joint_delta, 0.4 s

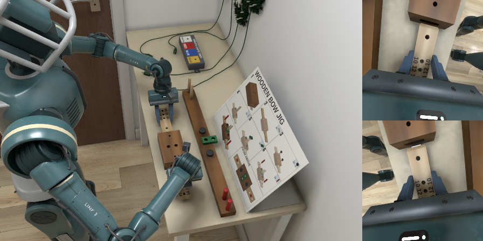R joints 39 41 -52 100 -111 82 -46, 439 -152 32, 0 34 -94, 100 0 0, 40. L joints 41 41 -54 100 -110 81 -45, 437 146 33, -1 -34 -94, -100 1 1, 40. Torso joints 502. Base. Camera 245 -873 1185, 16 65 -75, 98 -21 3

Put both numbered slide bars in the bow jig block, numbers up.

R503486493501491502514461 L503485494497490500516461
